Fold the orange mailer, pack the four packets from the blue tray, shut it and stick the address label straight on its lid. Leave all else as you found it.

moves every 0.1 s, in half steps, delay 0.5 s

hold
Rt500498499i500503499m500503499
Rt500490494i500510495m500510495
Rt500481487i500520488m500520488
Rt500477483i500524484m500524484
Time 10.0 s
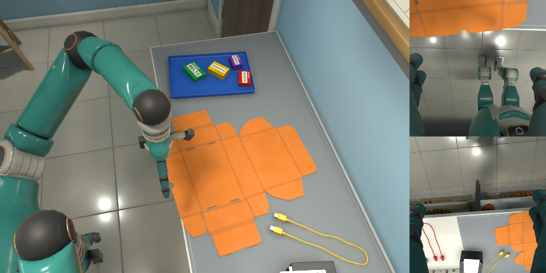C557 R455680285500600499483501599126t500425646i512574647m488574647e472646216 L482701357499600501517501401126t500575645i512426647m488426647e435656412

Rt500481485i500520486m500520486
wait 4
E490504
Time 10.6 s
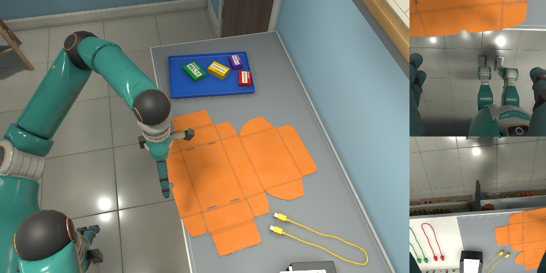C557 R455680285499600499483501599126t500402630i512597633m488597633e472646216 L482701357499600501517501401126t500575645i512426647m488426647e435656412

E465512
E437522
E420528
E426526
E452518
hold
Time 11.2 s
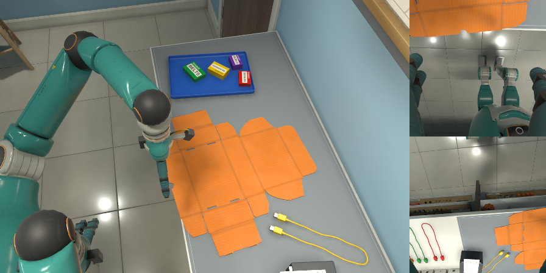C557 R455680285499600499483501599126t500398626i512602629m488602629e472646216 L482701357499600501517501401126t500575645i512426647m488426647e435656412

hold
hold
hold
hold
hold
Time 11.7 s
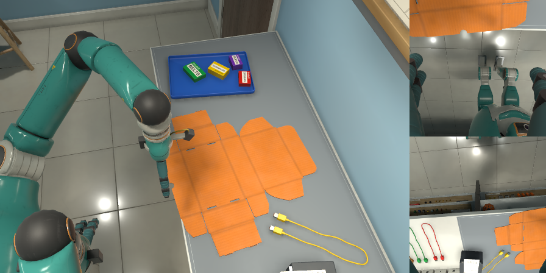C557 R455680285499600499483501599126t500398626i512602629m488602629e472646216 L482701357499600501517501401126t500575645i512426647m488426647e435656412

hold
B500503500
B500507500
B499511501
B499515502
B499519502
B499523501
B499526501
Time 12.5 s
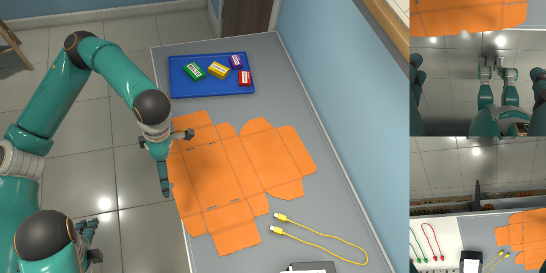C557 R455680285499600500483500599126t500398626i512602629m488602629e472646217 L482701357499600501517501401126t500575645i512426647m488426647e435656412

B498529502
B498532503
B498534503
B498535502
B498537502
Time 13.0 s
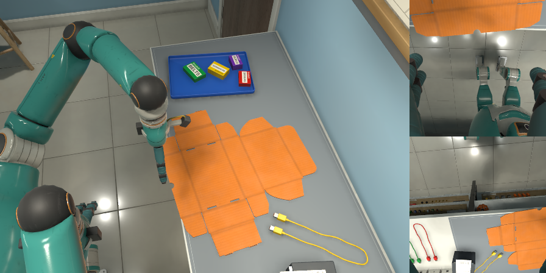C557 R453680297499600499483500599126t500398626i512602629m488602629e470646229 L479701369499600501518501402126t500575645i512426647m488426647e431656424

B498537503
B498537503
B498537503
B498536503
B498534503
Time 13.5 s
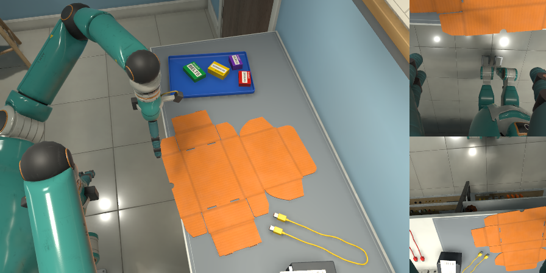C557 R448680316499600499482500598126t500398626i512602629m488602629e466646248 L474701389499600501518501402126t500575645i512426647m488426647e426656443

B498532502
B498530502
B499528502
B499524502
B499520501
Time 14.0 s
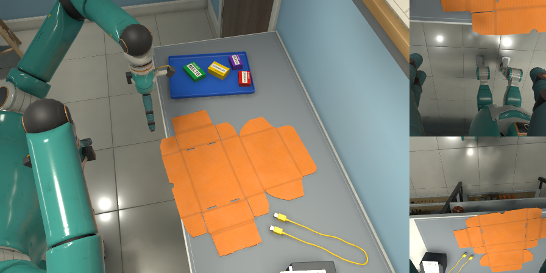C557 R443680337500600499481501598126t500398626i512602629m488602629e462646269 L468701410499600500520501402126t500575645i512426647m488426647e419656463

B499516501
B499513501
B500509501
hold
hold
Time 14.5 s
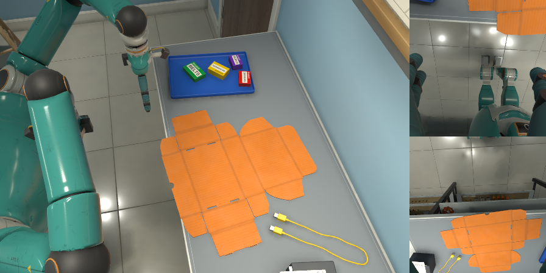C557 R440680351500600499480501598126t500398626i512602629m488602629e459646283 L464701424499600500520501402126t500575645i512426647m488426647e415656478

hold
hold
hold
hold
hold
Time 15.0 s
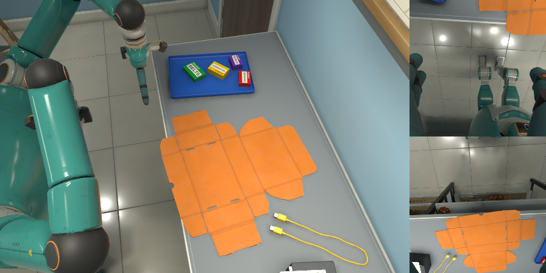C557 R439680355500600499480501598126t500398626i512602629m488602629e458646288 L463701428499600500521501402126t500575645i512426647m488426647e414656481

R542516496504498496500t500502501i500498501m500498501 L538512498495500488500t500498500i500502500m500502500
R582532492506496490500t500510509i500489507m500489507 L574526498489500477500t500490500i500510500m500510500
R601540489507496488500t500512510i500487508m500487508 L590532499485500473500t500488500i500512500m500512500
R599538489509496488500t500512509i500487508m500487508e510540462 L588530498485500471500t500489500i500511500m500511500
R597536491509496488500t500514510i500489507m500489507e508536464 L586528500485500471500t500492500i500511500m500511500e510520504
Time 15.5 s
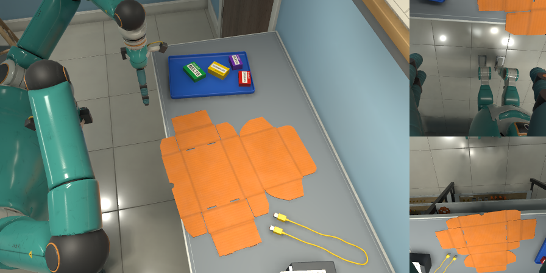C557 R439680355500600499480501598126t500398626i512602629m488602629e458646287 L463701428499600501521501402126t500575645i512426647m488426647e414656481

R597538491509496488500t500512508i500488508m500488508e507536470 L588530498485498471500t500494500i500511500m500511500e512520505
R599538491509496488500t500510507i500489507m500489507 L588532498485498471500t500495500i500511500m500511500e512524505
R599538491509496488500t500511505i500489506m500489506 L588532498487500471500t500494500i500511500m500511500
R597538491509496488500t500509504i500489504m500489504 L588530498487500471500t500493500i500511500m500511500
R597538491509496486500t500508502i500489502m500489502 L586532498485500471500t500492500i500511500m500511500
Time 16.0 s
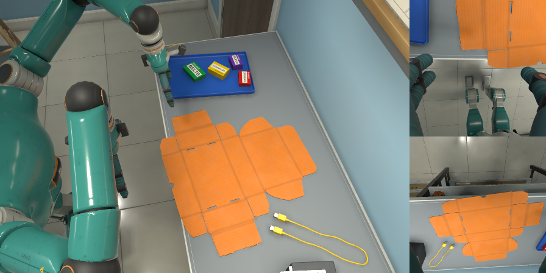C557 R461689353507600506476496597126t500410636i512588637m488588637e462655280 L484708427520597490519486403106t500562646i512439647m488439647e417661483

R599538491509496486500t500505501i500493501m500493501e503526484 L574542500487498475500t500492500i500504500m500504500
R599538491507496488500t500504500i500495500m500495500 L558556501491498480500t500491500i500505500m500505500
R597536491509496488500i500496500m500496500 L534574502t500491500i500504500m500504500
R597538491509496488500t500503500 L516582503498500496500t500491500
R597538491509496486500t500503500i500498500m500498500 L506554502t500494499i500508499m500508499e506516500
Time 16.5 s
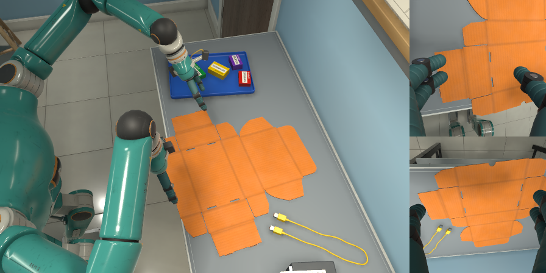C557 R491701350518597515471491595126t500428646i512570647m488570647e464668272 L511717426546586477513468406078t500552646i512457647m488457647e423670483

R597538491509496486500t500504500 Lt500498500i500501500m500501500
R597536491509496488500t500506501i500494501m500494501e512522509 L498500500t500499500
R596538493509496488500t500502500i500499500m500499500
R586546494509496488500t500506501i500494501m500494501
R572558496506498490500t500499499i500503499m500503499
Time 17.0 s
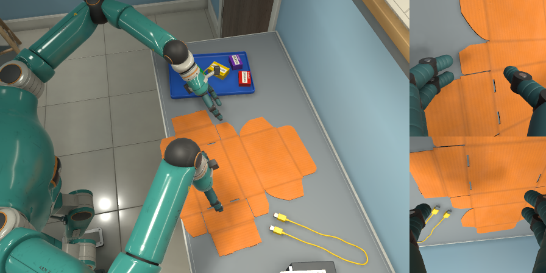C557 R518712347527594522466488593113t500433646i512563647m488563647e467676271 L519734427553580474510463408059t500539646i512463647m488463647e427678483

R546576500t500498499
R520586503502500498500
R504558504
R500520502
hold
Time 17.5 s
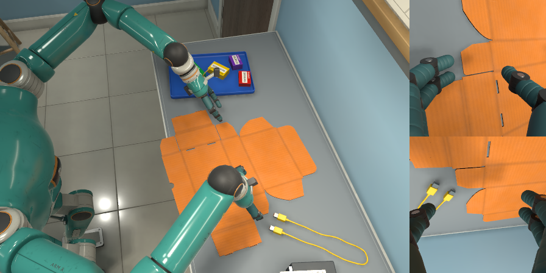C557 R542725344535589529461485591103t500439647i512559647m488559647e471684274 L519735427554580474510463408058t500538646i512463647m488463647e426678483

hold
R502538504e502506502 L502538504
R504572508e504522504 L504574506
R502566508 L504568506
R500538504 L502538502
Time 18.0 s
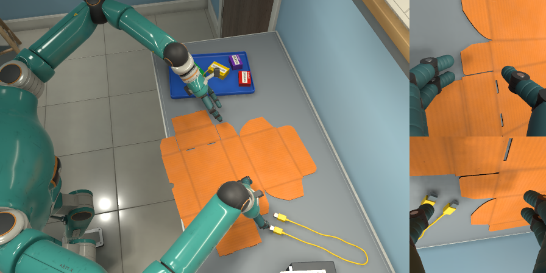C557 R545737345535589530461484591110t500436645i512563646m488563646e472690274 L519734427554580474510463408058t500538646i512463647m488463647e426678483

R498524500 L498522500
Lm500496501
Rt500502501 L498520498m500494502
Lm500492502
R498518496t500502501 L496518496m500491502
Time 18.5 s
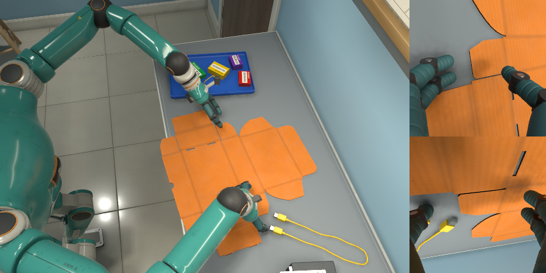C557 R545747346537588530461485591111t500435645i512563646m488563646e472693275 L520745428555580474510463408057t500538646i512463647m488466646e428682483

R490512494t500503501 L488510493m500490503
R478504491 L478506491m500489503
R469504488504502506500 L474504491498500502500
R465504486504506504500t500502501 L472508493498502502500m500489502
R455506486 L468510492498504502500m500490501
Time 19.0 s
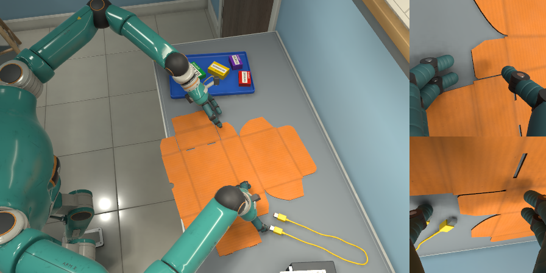C557 R545747346537588529461487591112t500435645i512563646m488563646e472693275 L520745428555580474509464407056t500538646i512463647m488468645e428682483

R445506483502508504500 L462510490498506504500
R437506481502510504500 L459510488500508504500
R435508479502508504500 L457512488500508502500m500491500
R437508479502508504500 L457512488498506502500
R441508481502508504500t500499500e472486467 L458512490498506504500
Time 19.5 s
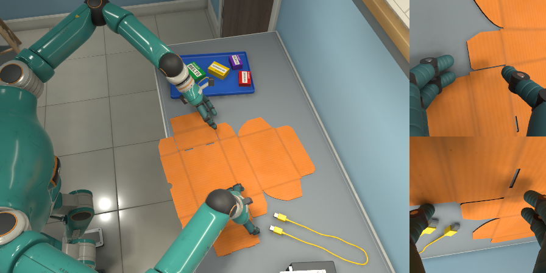C557 R537747343537588529462486592110t500437646i512563646m488563646e469692268 L514744426554579473507463407058t500538646i512463647m488464647e424681486

R449508485502508504500 L466512492500506504500m500493500
R463506488502506504500 L474508493
R490490496 L494494498498502504500
R508472502 L514478505496502504500
R484452507 L524478507484502503500m500498501
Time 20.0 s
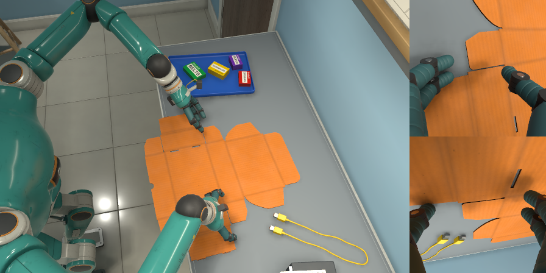C557 R521747338539588526469486594109t500437646i512563646m488563646e461689258 L503744422552579469501463407059t500538646i512463647m488462647e419680489

R444446507 L522488507472504505500m500505500
R421468520496502502500 L520494509468506506500m500507500
R416496536492504504500 L520494509468506506500
R418512546490504505500e528492535 L522498509466506506500
R418514546490504507500 L522500509466506506500e504538504
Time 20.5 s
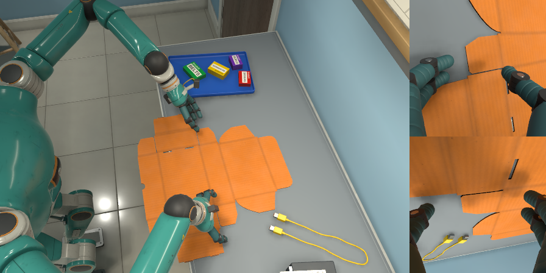C557 R516741338538589526472484595110t500436646i512563646m488563646e459686256 L503741422549579464499459409062t500538646i512463647m488456647e418680490

R416514546490504505500 L520498509466506506500
R416514546492502506500 L520494507466506506500
R416514546492502508500 L518500507466506506500
R422512542492504506500 L520500507466504506500
R451508526494502504500 L520498507468504506500
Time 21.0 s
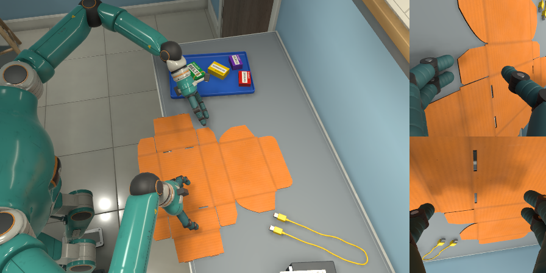C557 R494739347536591519475490596110t500436646i512563646m488563646e463683262 L509740424541567438499432426059t500538646i512463647m488462647e418690492

L520498507468506506500
R500502500 L520498507466506506500
L518500507466506506500
L518500507466506506500
L518500505470504506500
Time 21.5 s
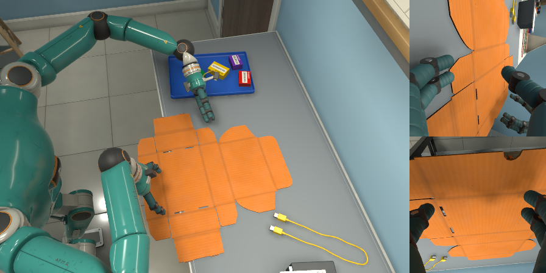C557 R474741358533594511478496597110t500436646i512563646m488563646e473683279 L514738425534546418501413451059t500538646i512463647m488462647e422703490

L512500503482502503500
hold
hold
R504530502 L502506498500498500500
R508558504500498500500 L504512496
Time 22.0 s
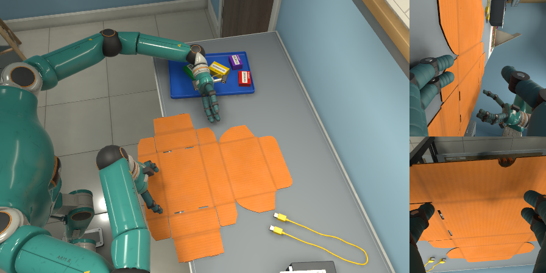C557 R474742358533594511478496597110t500436646i512563646m488563646e473683279 L519737427528520406505402481059t500538646i512463647m488462647e429715482

R506556502 L504510496
R502538500 L502502494
R500520500t500500499 L508502468
Re500500498 L513504441
R500502500 L516502429
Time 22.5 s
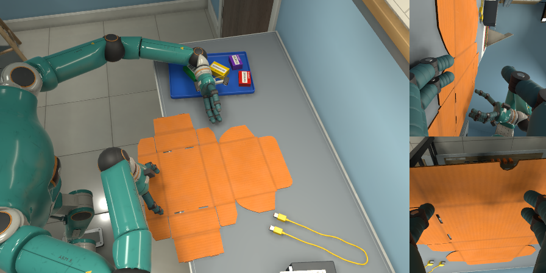C557 R474748359532594511477496597110t500436646i512563646m488563646e474687280 L520738426528517406505402483059t500538646i512463647m488462647e430717481

L516502429e519498479
L516502429
L515502433
L510502458498504494500
Rt500501501 L503502486497508486500m500500499
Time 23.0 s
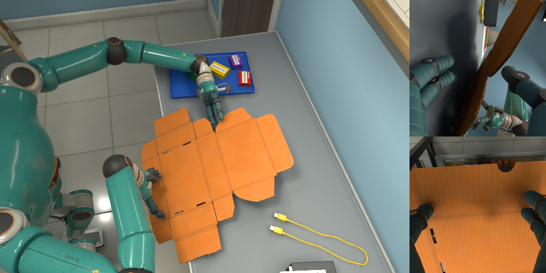C557 R474753359533594511477497597111t500436645i512563646m488563646e474689280 L522739416528518406505402483058t500538646i512463647m488463647e433718478

L502500500495510482500
R500496500 L502502502497510482500
R500476500
R504454500 L500504502498502496500m500497500
R518450505502500498500
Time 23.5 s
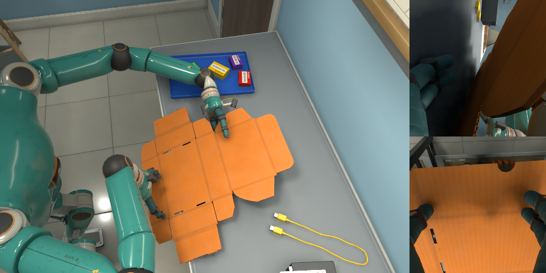C557 R474753358533594511477497597111t500435645i512563646m488563646e474689281 L525739402526516405501401483058t500538646i512463647m488463647e437718472

R535458512502500494500 Lm500496500
R559470519505498488500
R577482526505498484500e502494506
R583502526505500484500 Lm500496500
R579518524505500486500
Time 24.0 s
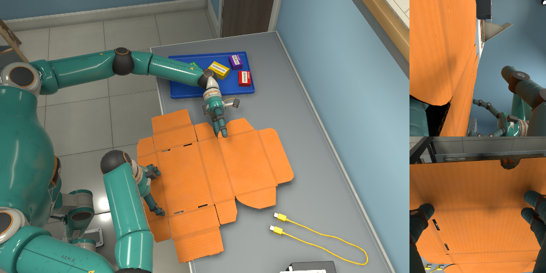C557 R476745359533594512477496597110t500436646i512563646m488563646e473685280 L525738402522513403491402485057t500538646i512463647m488465646e439720469

R559534517505500488500
R537542512504500492500
R518542505
R506544500 L500502502498502496500
R502538498t500501500 L490490500503510488500m500500499
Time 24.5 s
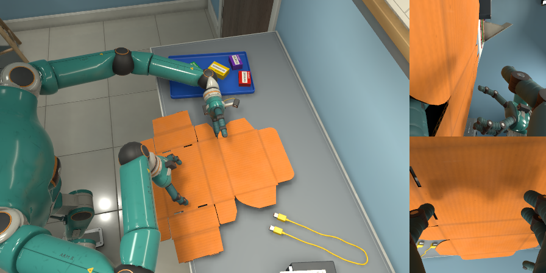C557 R495743365544588515476496597110t500436646i512563646m488563646e474686282 L525738402522513403491402485058t500538646i512463647m488464647e439720469

R502536498i500499501 L480474497507518478500m500502498
Rt500503501 L470464491511522475500i500502499
L465466488515522477500m500507499
Rt500504502 L461472484519522483500m500509499
L455476482519520489500m500510500
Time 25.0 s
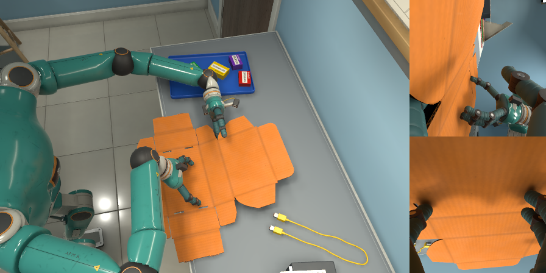C557 R500748367549586516475497597113t500434645i512564646m488563646e475690284 L524737402520513403487402484062t500538646i512462647m488458647e439720468

R502536496502500504500t500505502 L445482481516516495500m500512499
Rt500505502 L441490483510510501500m500511500e472476539
Rt500506502 L439502485i500500501m500509500e470484541
L443508485502504502500m500509500e466496536
L468508492501508490500e483504517
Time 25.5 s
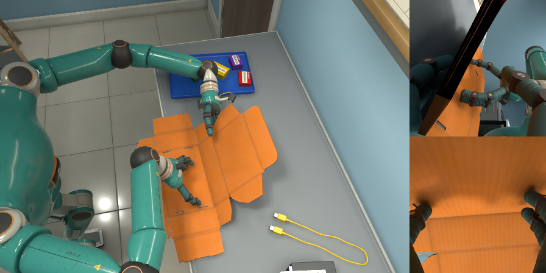C557 R500748367549586516475496597113t500434644i512563646m488563646e475690284 L514729398505525403464410475061t500538646i512463646m488458646e439712472

Rt500506503i500498502 L496504500501512478500m500510500e500508498
Rt500507503 L510502502501512472500m500511500
Ri500497502 L514504505500514468500
Rt500508502i500497501 L514506505500512468500m500508499
Ri500496501 L514510505500512468500
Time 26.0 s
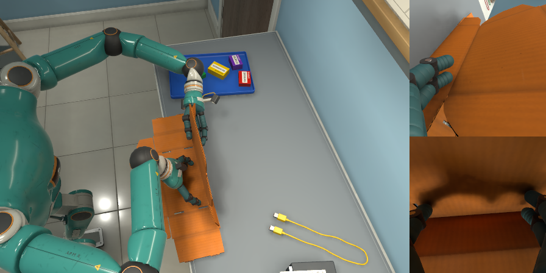C557 R500748367549586516475497597113t500434645i512565646m488563646e475690283 L500728395502530405456414472059t500538646i512463647m488461646e431709481

L512514507500512466500m500504499
Rt500508502 L512520509500510466500m500502500
Ri500495502 L507530510498508466500m500499500
R504536498 L505540514496506466500m500498500
Rt500509502i500494502 L507542516496508466500m500498500
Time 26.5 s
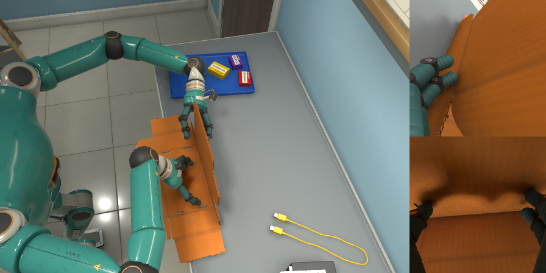C557 R500748367549586515475497597113t500435646i512565647m488563646e475690284 L503729397501530405429433478056t500538646i512463647m488468646e433713479

L511538517496510466500m500498500e498524492
Ri500493501 L519528517496514468500
L527520519495518472500m500498500
L527512515495516480500i500500499m500498500
Rt500510502i500492502 L519508511497512486500m500498500
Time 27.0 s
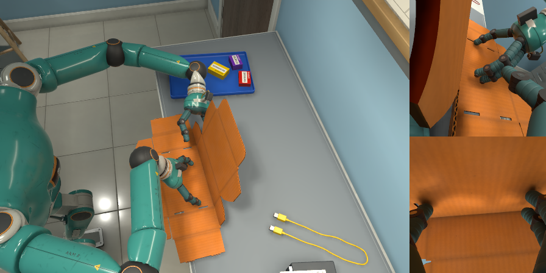C557 R500748367549586515475497597112t500435646i512565647m488563646e475690284 L504736400502527404409460487057t500538646i512463647m488466646e432721477

L516506509499510486500
L518504509499510486500e524518453
Rt500511501i500491502 L514508509498508492500e519530449
L508512504e509520470
Rt500511502i500490503 L504506502
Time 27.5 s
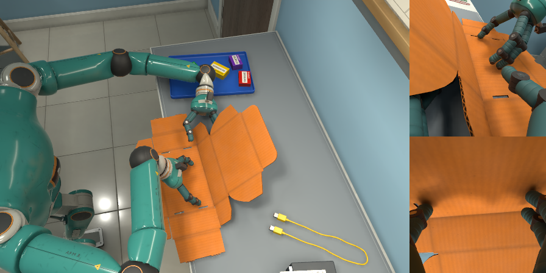C557 R500748367549586515475497597113t500434645i512565646m488563646e476690284 L508741404495523403402483501058t500538646i512463646m488464646e438723469

hold
Rt500512503i500489503
hold
Ri500489503 L506504500
Rt500513503i500488503 L508504500
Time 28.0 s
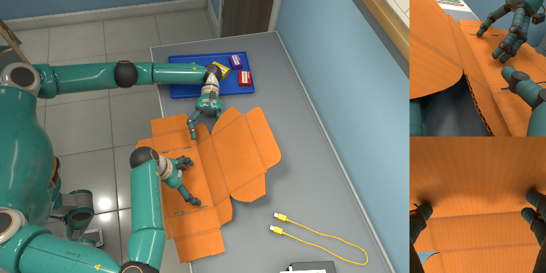C557 R500748367549586516475497597113t500435644i512565646m488563646e475690284 L510742406491522403401490507058t500538646i512463646m488464646e442727460

L508506500
Ri500487503
hold
Rt500514503
Ri500486503
L502506504506494498500e483516519
